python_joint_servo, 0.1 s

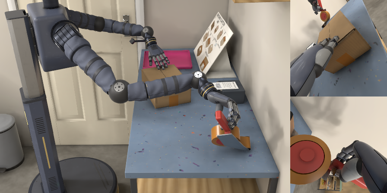R joints 33 55 -13 63 -12 -70 22, 503 -775 156, -36 -69 -63, 75 -61 24, 16, tips 16 30 125, 20 61 126, 4 61 125, -12 60 121, -27 58 109. L joints 64 24 -75 72 108 -54 -67, 563 -15 68, 7 -22 -97, 12 97 -22, 29, tips 56 -104 74, 27 -144 97, 5 -153 102, -18 -145 98, -40 -124 85. Torso joints 735. Base. Camera -172 -1654 889, 33 81 -49, 92 -39 -4
right.servo_j([0.575, 0.951, -0.231, 1.104, -0.210, -1.221, 0.379])
right.gripper.move(0.016)
right.move_thumb(0.016, 0.030, 0.125)
right.move_index(0.020, 0.061, 0.126)
right.move_middle(0.004, 0.061, 0.125)
right.move_ring(-0.012, 0.060, 0.121)
right.move_little(-0.027, 0.058, 0.109)
left.servo_j([1.121, 0.412, -1.317, 1.261, 1.883, -0.947, -1.168])
left.gripper.move(0.029)
left.move_thumb(0.056, -0.104, 0.074)
left.move_index(0.027, -0.144, 0.097)
left.move_middle(0.005, -0.153, 0.102)
left.move_ring(-0.018, -0.145, 0.098)
left.move_little(-0.040, -0.124, 0.085)
torso.move(0.735)
base.move(0.000, 0.000, 0.000)

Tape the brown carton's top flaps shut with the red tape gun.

right.servo_j([0.590, 0.979, -0.268, 1.120, -0.188, -1.156, 0.266])
right.gripper.move(0.002)
right.move_thumb(0.014, 0.061, 0.112)
right.move_index(0.020, 0.044, 0.119)
right.move_middle(0.004, 0.054, 0.122)
right.move_ring(-0.012, 0.057, 0.120)
right.move_little(-0.027, 0.059, 0.109)
left.servo_j([1.138, 0.394, -1.351, 1.250, 1.846, -0.955, -1.134])
left.gripper.move(0.014)
left.move_index(0.027, -0.139, 0.101)
left.move_middle(0.007, -0.144, 0.111)
left.move_ring(-0.018, -0.146, 0.097)
left.move_little(-0.040, -0.125, 0.084)
